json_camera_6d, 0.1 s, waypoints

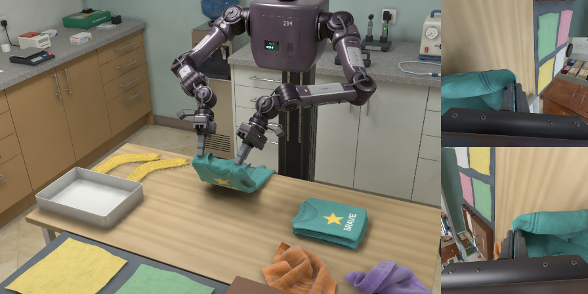R -69 23 1650, -8 95 -29, 15 30 94, 2. L 60 49 1588, -47 88 -9, -54 -37 -75, 2. Base. Camera 985, -5 -88 -47
{"right": {"position": [-0.069, 0.023, 1.650], "rotation": [-0.985, -0.034, 0.168, 0.151, 0.297, 0.943], "gripper": 0.002}, "left": {"position": [0.060, 0.049, 1.588], "rotation": [0.695, 0.305, -0.651, -0.542, -0.373, -0.753], "gripper": 0.002}, "base": [0.000, 0.000, 0.000]}

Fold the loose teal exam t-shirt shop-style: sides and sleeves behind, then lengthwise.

{"right": {"position": [-0.073, 0.028, 1.645], "rotation": [-0.985, -0.033, 0.168, 0.152, 0.286, 0.946], "gripper": 0.003}, "left": {"position": [0.056, 0.054, 1.582], "rotation": [0.695, 0.307, -0.650, -0.544, -0.367, -0.755], "gripper": 0.003}, "base": [0.001, 0.000, 0.000]}
